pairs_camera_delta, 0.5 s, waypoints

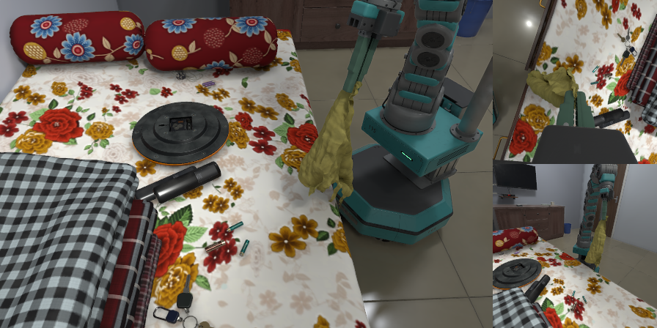R 192 -143 698, -21 86 47, -91 0 -41, 2. Camera 771, -1 -71 -70

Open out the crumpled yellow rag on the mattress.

position x=+5 y=+2 z=-2 rotation rx=+1.4 ry=-4.7 rz=-2.6 grip=-2
